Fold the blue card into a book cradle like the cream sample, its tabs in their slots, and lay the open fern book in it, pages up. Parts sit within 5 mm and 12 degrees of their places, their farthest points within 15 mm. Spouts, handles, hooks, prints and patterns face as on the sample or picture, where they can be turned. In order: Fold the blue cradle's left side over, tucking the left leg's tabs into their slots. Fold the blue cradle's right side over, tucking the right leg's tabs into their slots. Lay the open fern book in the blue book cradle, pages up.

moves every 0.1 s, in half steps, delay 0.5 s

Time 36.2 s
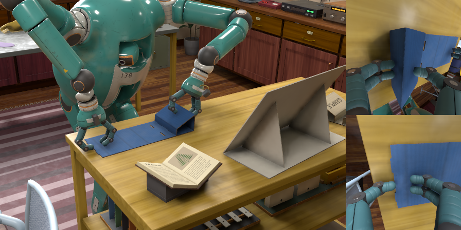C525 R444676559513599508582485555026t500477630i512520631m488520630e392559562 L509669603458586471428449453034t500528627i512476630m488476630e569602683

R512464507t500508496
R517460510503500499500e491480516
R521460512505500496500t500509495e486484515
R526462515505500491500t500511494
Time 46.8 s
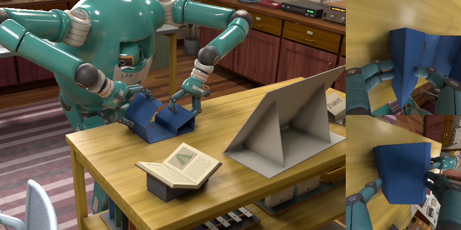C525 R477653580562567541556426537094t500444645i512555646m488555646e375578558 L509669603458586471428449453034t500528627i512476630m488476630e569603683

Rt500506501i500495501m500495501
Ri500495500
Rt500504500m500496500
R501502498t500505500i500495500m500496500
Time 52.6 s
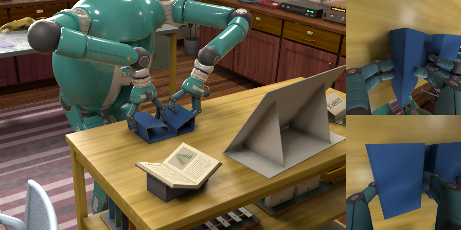C525 R482667584509599506583489555078t500452646i512547647m488547647e415584546 L509669603458586471428449453034t500528627i512476630m488476630e569601683

Rt500502500
Rt500501500
Ri500499500
Rt500501500i500499500m500499500
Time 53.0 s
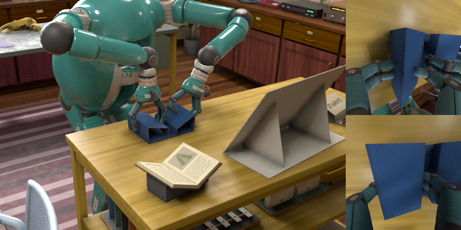C525 R483668584501600500583499555076t500452645i512545647m488545647e423585547 L509669603458586471428449453034t500528627i512476630m488476630e569601683

Ri500500499m500500501
Ri500499500m500499500
Rt500504501
Rt500506501i500496501m500496500
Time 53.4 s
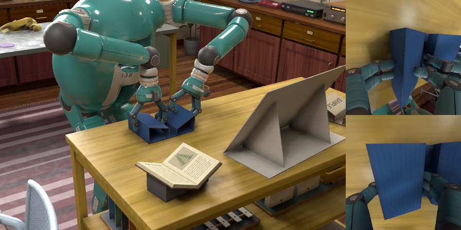C525 R483668585500600500583500555079t500451645i512547647m488547647e424585547 L509669603458586471428449453034t500528627i512476630m488476630e569601683

R501502498499500502500
R501504498495502509500t500506500i500495500m500496500
R500506500494502510500t500505500i500496500
R500508500496500507500
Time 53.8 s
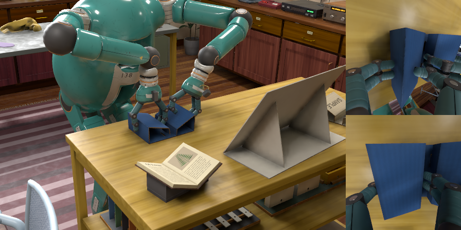C525 R483668585500600500583500556081t500450645i512548646m488548647e424585547 L509669603458586471428449453034t500528627i512476630m488476630e569601683

R499510497498500503500
R498510496
R498508499t500504500m500496500
R498506499i500496500
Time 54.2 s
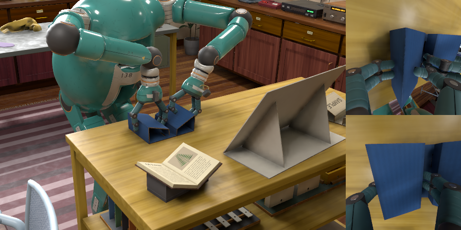C525 R483668585497600498584503555078t500452646i512547647m488547647e426585547 L509669603458586471428449453034t500528627i512476630m488476630e569601683

Rt500504500
hold
hold
R501504498500500500500t500507500i500494500m500494500
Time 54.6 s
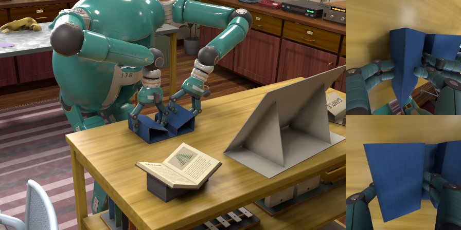C525 R482670585494600496583507555076t500453646i512546647m488546647e428586547 L509669603458586471428449453034t500528627i512476630m488476630e569601683

Rt500512500i500490500m500490500
hold
Rt500513499i500489499m500489499
R500506500t500513499
R498508499
R499508497
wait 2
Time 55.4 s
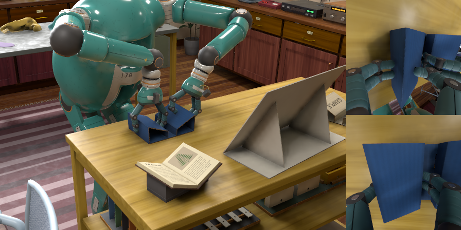C525 R482670584494600496583507555072t500455646i512544647m488544647e428586547 L509669603458586471428449453034t500528627i512476630m488476630e569601683

R499502497t500506500i500495500m500495500 L499504502t500498501i500501500m500501500
R499496497t500499500i500500501m500500501 L501494503500500500500t500500501i500501500m500501500
R499486497t500498500i500501500m500501500 L501482503t500502500i500498500m500498500
R500474500t500497500i500502500m500502500 L503472502t500505499i500494500m500494500
R500460500t500497500i500503500m500503500 L505464503t500506501i500491501m500491501
R501450498500502500500t500495500i500505500m500505500 L507460504
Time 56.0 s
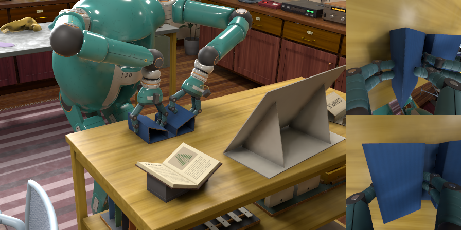C525 R482670584494600496583507555072t500455645i512544646m488544646e428586547 L509669603458586471428449453034t500528628i512476630m488476630e569601683

R503444495500512500500 L510458506501500498500t500502502
R504440486501524498500 L515460511
R513434461502536497500e471462506 L530460520504500498500
R522432434502544497500e469468505 L546460532505500496500
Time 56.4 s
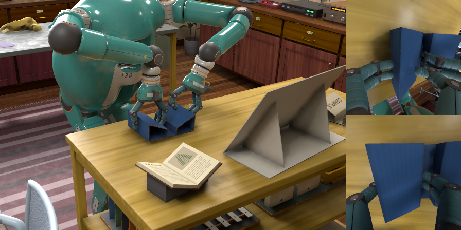C525 R482666584494600496583507555077t500452645i512547647m488547647e427585547 L509665604458586471428449453040t500531628i512473630m488473630e569600684

R530446413500548496500e477484503 L556466539505500496500
R532464401500550496500e487492502 L560472540503500495500
R533482396500550496500 L562482541505500496500
R534492395500548496500 L560482540505500496500
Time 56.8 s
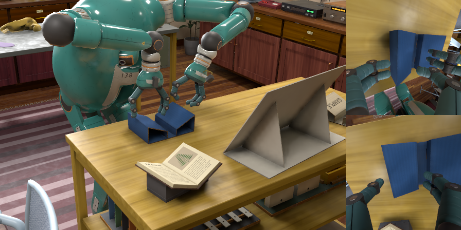C525 R483653582495600497590506544085t500448645i512551647m488551647e423579548 L512656606459586471428450452049t500534630i512468631m488468631e570595687

R535498393498548496500 L556484535503500495500
R535502393496550495500 L547492530
R535506393496550495500e535512500 L535496523504500498500
R535510393496548495500e546512501 L523496516
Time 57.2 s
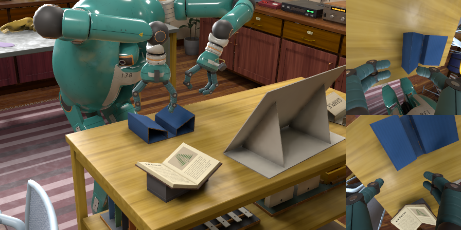C525 R489642562498600500600502508085t500448645i512551647m488551647e418574548 L525649614462589474426454451049t500534630i512468631m488468631e573589697

R536514394496548495500e551514504
R534518397496548495500
R530522409495544497500 L500500500
R526526425495536497500
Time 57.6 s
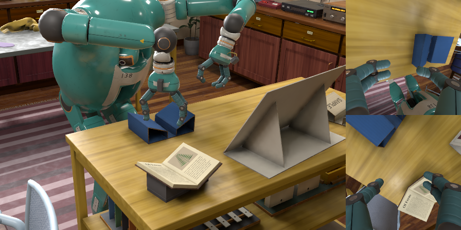C525 R497642539501600500596499471086t500448645i512551647m488551647e421576548 L536646622464590476425457450049t500534630i512468631m488468631e574587707

R520524447495526497500
R513518466497518498500
R506510482
hold
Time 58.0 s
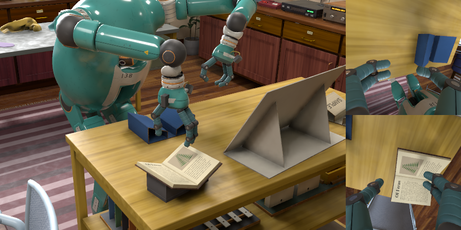C525 R504645516504600498579496439086t500448645i512551647m488551647e433580549 L538646623465591477425458449049t500534630i512468631m488468631e574587709

hold
hold
hold
hold
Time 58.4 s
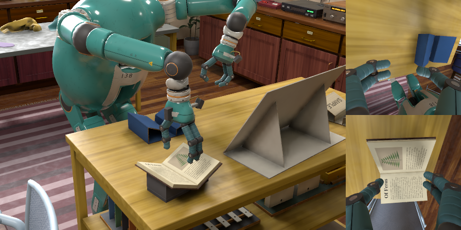C525 R507649506504600496567494426086t500448645i512551647m488551647e443586551 L538646623465591477425458449049t500534630i512468631m488468631e574586709

R502500501
hold
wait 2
R499500502t500497500i500503500m500503500
Rt500484499i500516499m500516499
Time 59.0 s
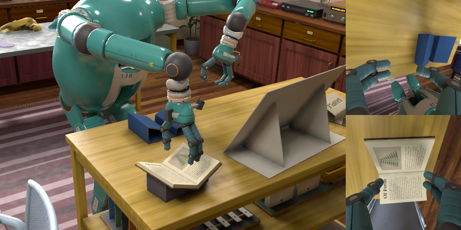C525 R507649506505600495567494426086t500448645i512551647m488551647e443586551 L538646623465591477425458449049t500534630i512468631m488468631e574586709

R500500500t500469493i500530494m500530494
Rt500458483i500542485m500542485
Rt500466482i500536483m500536483
Rt500481488
Rt500491493
Rt500494494
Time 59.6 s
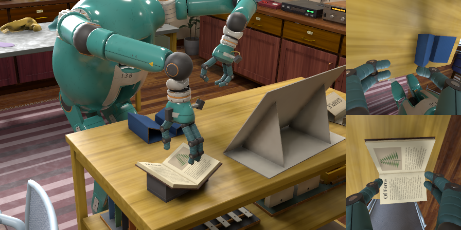C525 R507649506505600495567494426096t500443645i512556647m488556647e443586551 L538646623465591477425458449049t500534630i512468631m488468631e574586709

hold
R498506499t500504503i500495503m500495503
R495516497
R493530496t500505504i500495503m500495503
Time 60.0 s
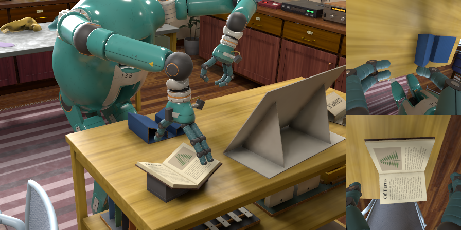C525 R507649506505600495567493426126t500404631i512599631m488599631e443586551 L538646623465591477425458449049t500534630i512468631m488468631e574586709

R493542496502502501500t500504504i500495503m500495503
R496548495t500504504i500495503m500495503
R498550496t500499500i500500499m500500499
R498546499502500501500t500504503i500497502m500497502
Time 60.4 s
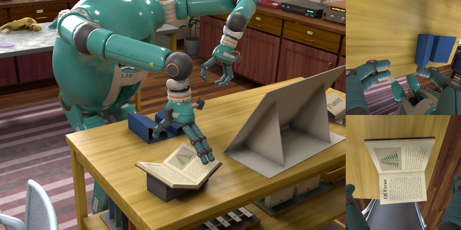C525 R507650506505600495567493426126t500399626i512601630m488601630e443587551 L538646623465591477425458449049t500534630i512468631m488468631e574586709

R498540499t500502502i500499501m500499501
R500532500t500506504i500497502m500497502
R500522500t500501500i500499500m500499500
R500512500
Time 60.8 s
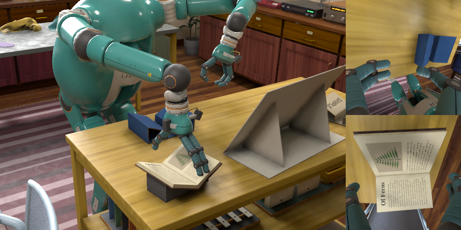C525 R506658505504600496566494425126t500405632i512594634m488594634e444591551 L538646623465591477425458449049t500534630i512468631m488468631e574586709

R500506500
hold
Rt500499500
hold
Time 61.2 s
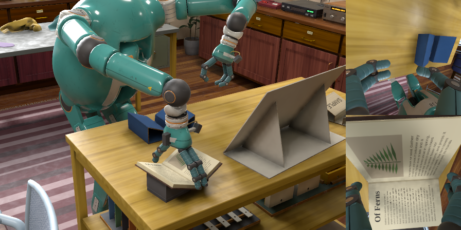C525 R506667505503600497566495425126t500408634i512592635m488592635e445596551 L538646623465591477425458449049t500534630i512468631m488468631e574586709

R498500499t500506505i500492506m500492506
R497502498t500513509i500489508m500489508
Rt500513509i500489508m500489508
Rt500513507i500488507m500492505
R500502500502500501500t500503501i500498501m500497501
Rt500511505i500492503m500491504
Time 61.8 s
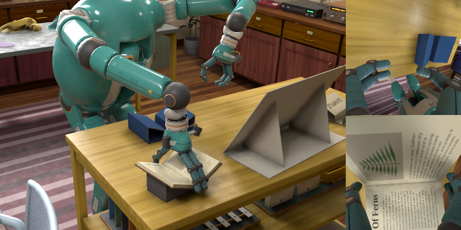C525 R506669505504600497566495425126t500407634i512591635m488591635e445597551 L538646623465591477425458449049t500534630i512468631m488468631e574586709

Rt500520507i500485505m500484506
Rt500523508i500484506m500483507
Rt500524508i500483506m500482507
Rt500523508
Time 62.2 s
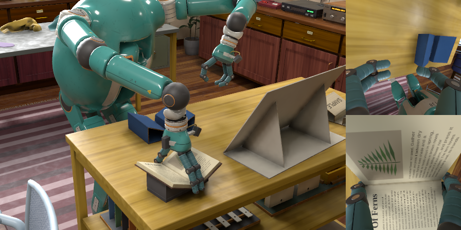C525 R505669505504600497566495425126t500416641i512583642m488584641e445597551 L538646623465591477425458449049t500534630i512468631m488468631e574586709

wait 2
R500488500e502486501
R500472500
R501454498
R500442500500498500500
R500436500500490500500
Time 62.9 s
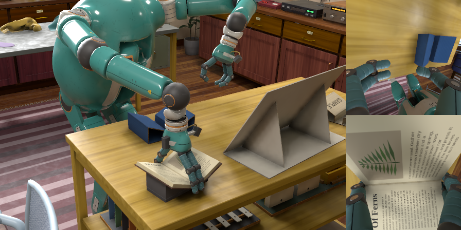C525 R505669505503600497566496425126t500418641i512582642m488583641e445597551 L538646623465591477425458449049t500534630i512468631m488468631e574587709

R500440504500478500500
R498450520500462500500
R495458536500450500500
R492472549502446501500e460468493
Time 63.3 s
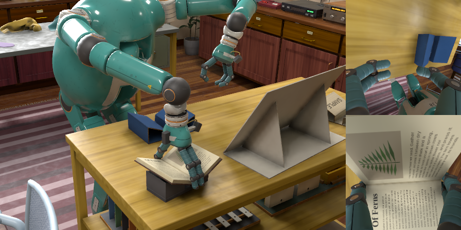C525 R505664504503600497566496425126t500418641i512582642m488583641e445594551 L538646623465591477425458449049t500534630i512468631m488468631e574586709

R491480555502444501500
R492488558502444501500
R492492558503444499500
R492494558503444499500
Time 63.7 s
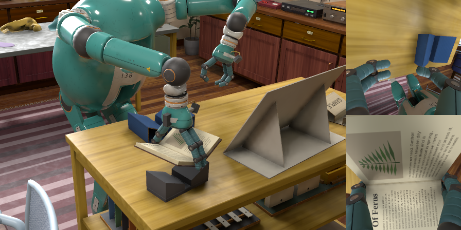C525 R505651506504600498578496437126t500418641i512582642m488583641e442588550 L538646623465591477425458449049t500534630i512468631m488468631e574586709

R492496558500446500500
R491496559500444500500
R491498559502444501500e482490499
R492498558502446501500e487490499
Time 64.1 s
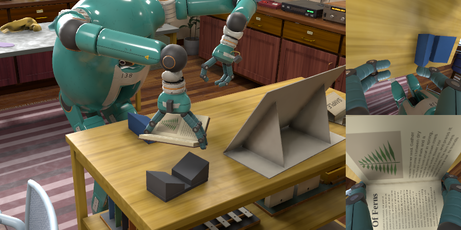C525 R504646518504600499597496475126t500418641i512582642m488583641e434582549 L538646623465591477425458449049t500534630i512468631m488468631e574586709

R492498558502446501500e488494500
R492500558502444501500e489498498
R493500559503444499500e491498499
R491502559503444499500e493500500
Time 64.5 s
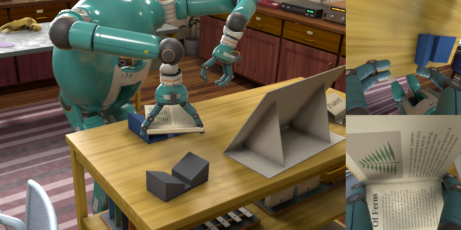C525 R502646531504600500598496517126t500418641i512582642m488583641e427581548 L538646623465591477425458449049t500534630i512468631m488468631e574586709

R492502558500446500500e496498500
R492502558500446500500e500500500
R492502558502446501500e503500499
R491506559502444501500e505504499
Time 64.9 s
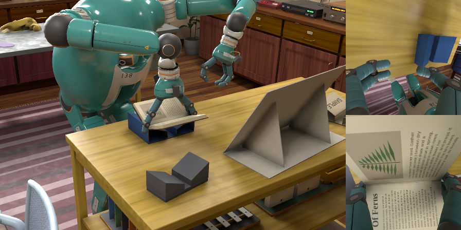C525 R500645543503600502583496556126t500418641i512582642m488583641e424579548 L538645623465591477425458449049t500534630i512468631m488468631e574586709

R492506558500444500500e507500500
R492510558500444500500e509504501
R493508556502446501500e513502501
R492512558502446501500e518502501
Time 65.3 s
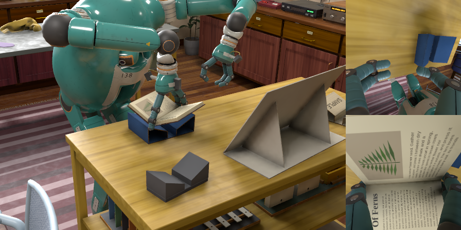C525 R498646556502600503552496585126t500418641i512582642m488583641e423579548 L538645623465591477425458449049t500534630i512468631m488468631e574586709

R493514556501446498500 Le500496500
R491520555502444501500
R493522552502446501500
R492532549500454500500
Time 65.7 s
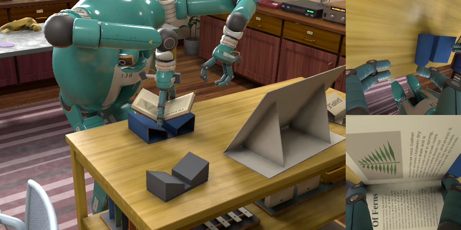C525 R496648569501600503512497599126t500418641i512582642m488583641e425580548 L538646623465591477425458449049t500534630i512468631m488468631e574586709

R494536543501466498500
R495538529502482501500
R498536520500494500500
R498526511
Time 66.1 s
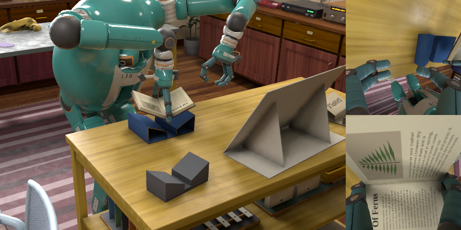C525 R495651580499600503476497597126t500418641i512582642m488583641e429581548 L538646623465591477425458449049t500534630i512468631m488468631e574586709

R497518505
R500510500 L500500500
hold
hold
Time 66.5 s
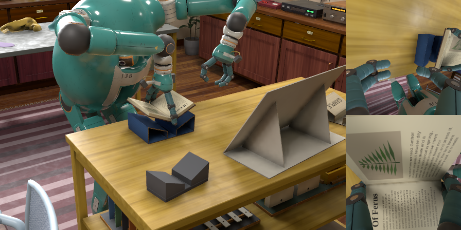C525 R493660590497600503446496584126t500418641i512582642m488583641e434586548 L538646623465591477425458449049t500534630i512468631m488468631e574586709

hold
R501502503
R502508504
R502514504501500498500
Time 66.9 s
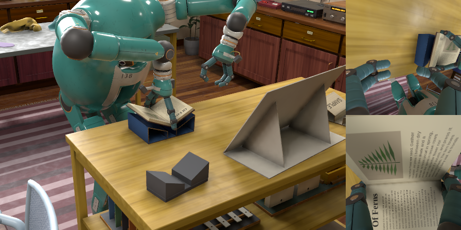C525 R493664592498600503446497584126t500418641i512582642m488583641e435589548 L538646623465591477425458449049t500534630i512468631m488468631e574586709

R502516504499500497500
R502516504
R502514501499500497500
R500510500
R500506500
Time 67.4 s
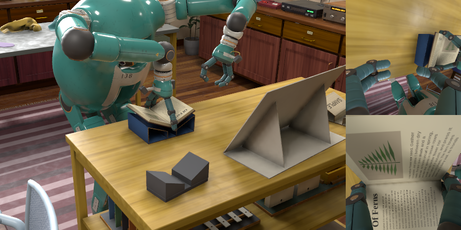C525 R494665592498600503446497584126t500418641i512582642m488583641e436589548 L538646623465591477425458449049t500534630i512468631m488468631e574586709

hold
hold
Rt500516507i500486506m500486506
R500500500t500505502i500496502m500495502
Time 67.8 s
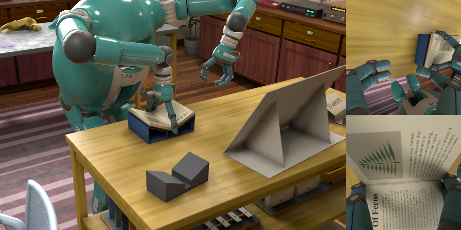C525 R494669592500600502446498584126t500418641i512582642m488583641e436591548 L538646623465591477425458449049t500534630i512468631m488468631e574586709

R501500498500500500500t500499499i500501499m500501499
R501500498t500498498i500502498m500502498
Rt500497498i500503498m500503498
R500496500t500496497i500504497m500504497
R500478500t500491494i500508495m500508495e497480501
R498456499m500506496
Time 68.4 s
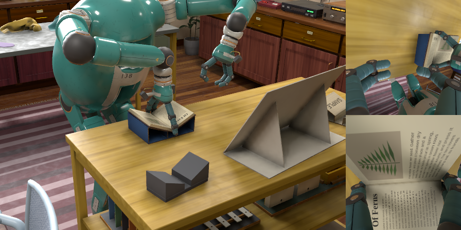C525 R494669592500600503446498584126t500417641i512582642m488583641e436592548 L538646623465591477425458449049t500534630i512468631m488468631e574586709

R495432497m500504497
R491418495i500502498
R487412490
R480414486i500501499
